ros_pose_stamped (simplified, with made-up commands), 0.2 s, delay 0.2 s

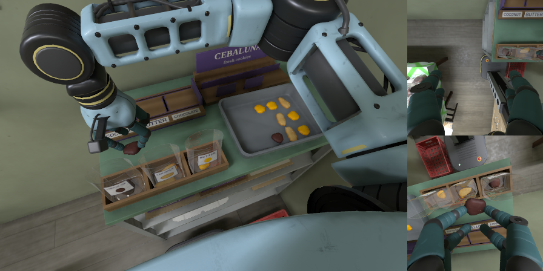R 379 52 1065, 3 -5 -100, 23 97 -5, 28, tips 18 -22 131, 19 23 131, -19 16 130, -19 -15 130. L 329 320 1221, 0 0 -100, 0 -100 0, 112, tips 19 66 131, 19 -66 131, -19 -66 131, -19 66 131. Base. Head -20 57. Camera 119 -22 1416, 50 -19 -84, -34 -94 0
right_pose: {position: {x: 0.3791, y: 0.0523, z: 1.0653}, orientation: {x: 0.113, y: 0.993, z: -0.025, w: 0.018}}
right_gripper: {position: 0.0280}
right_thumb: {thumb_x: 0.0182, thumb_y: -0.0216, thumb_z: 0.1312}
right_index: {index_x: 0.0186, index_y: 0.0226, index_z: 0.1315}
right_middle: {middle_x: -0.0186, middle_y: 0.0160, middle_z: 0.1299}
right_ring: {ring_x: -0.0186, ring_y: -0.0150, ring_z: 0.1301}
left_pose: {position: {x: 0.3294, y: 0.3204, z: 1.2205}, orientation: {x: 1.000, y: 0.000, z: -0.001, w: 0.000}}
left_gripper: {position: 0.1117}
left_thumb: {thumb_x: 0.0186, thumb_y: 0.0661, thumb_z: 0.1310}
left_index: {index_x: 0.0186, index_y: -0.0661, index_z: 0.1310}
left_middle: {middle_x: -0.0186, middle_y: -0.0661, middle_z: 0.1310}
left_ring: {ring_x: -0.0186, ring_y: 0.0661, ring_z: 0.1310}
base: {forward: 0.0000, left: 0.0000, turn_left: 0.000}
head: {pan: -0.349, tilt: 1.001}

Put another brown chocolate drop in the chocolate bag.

right_pose: {position: {x: 0.3708, y: 0.1281, z: 1.0361}, orientation: {x: -0.003, y: 1.000, z: 0.000, w: -0.002}}
right_gripper: {position: 0.0131}
right_thumb: {thumb_x: 0.0182, thumb_y: -0.0182, thumb_z: 0.1304}
right_index: {index_x: 0.0186, index_y: 0.0170, index_z: 0.1303}
right_middle: {middle_x: -0.0186, middle_y: 0.0165, middle_z: 0.1300}
right_ring: {ring_x: -0.0186, ring_y: -0.0153, ring_z: 0.1301}
left_pose: {position: {x: 0.3294, y: 0.3205, z: 1.2204}, orientation: {x: 1.000, y: 0.000, z: -0.001, w: 0.001}}
